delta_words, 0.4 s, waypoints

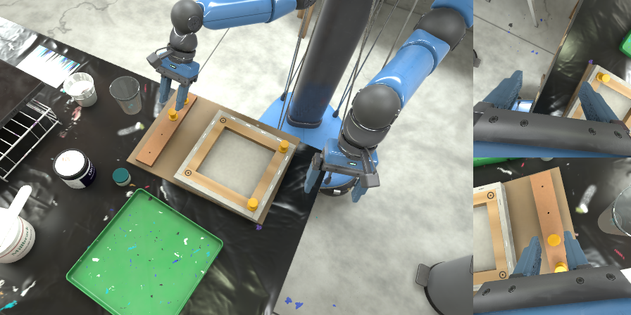R -141 747 540, -23 87 -43, -88 0 48, 39. L 236 675 267, -9 95 -31, -98 -4 18, 94. Camera 836, 4 89 45, 100 -4 0

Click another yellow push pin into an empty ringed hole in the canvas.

R left 3 down 42 near 6 tipaway 0 L right 0
